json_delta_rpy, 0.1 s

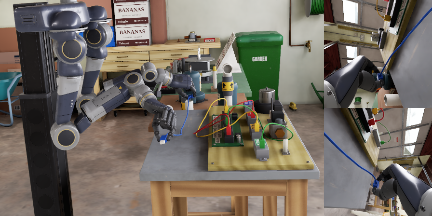R 386 -265 79, -3 -65 -76, 98 -18 12, 7, tips 15 31 124, 15 62 126, 6 45 64, -10 42 57, -22 41 52. L 452 342 80, 30 62 -72, -95 19 -23, 7, tips 15 -31 125, 15 -61 126, 7 -44 64, -10 -41 57, -22 -41 52. Base. Camera 549 -1758 556, -11 96 -24, 99 10 -5

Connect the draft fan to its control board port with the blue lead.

{"right": {"position": {"x": 3.0, "y": 3.7, "z": 8.6}, "rotation": {"roll": 2.3, "pitch": -1.5, "yaw": -1.3}, "grip": 0.00, "ring": {"ring_x": -0.8, "ring_y": 1.3, "ring_z": -1.0}}, "left": {"position": {"x": 3.2, "y": -1.8, "z": 8.7}, "rotation": {"roll": -2.6, "pitch": -1.5, "yaw": 2.3}, "grip": 0.00}}
